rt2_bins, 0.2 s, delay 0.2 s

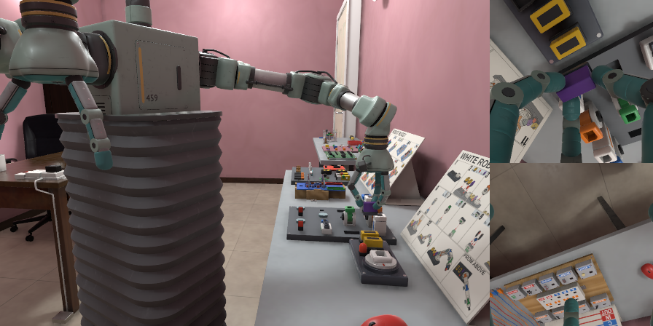R 329 -380 349, 0 0 -100, 49 87 0, 142, tips 0 -82 147, 71 41 147, -71 41 147. L 550 313 135, 0 0 -100, -90 -43 0, 25, tips 0 30 147, 14 -8 147, -13 -8 146. Base. Camera 763 -602 413, -56 81 -18, 82 57 -2

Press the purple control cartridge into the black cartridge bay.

0 128 128 128 128 128 128 0 128 128 128 128 128 128 128 128 128 142 108 111 128 128 128 237 128 128 128 128 128 128 128 128 128 128 128 128
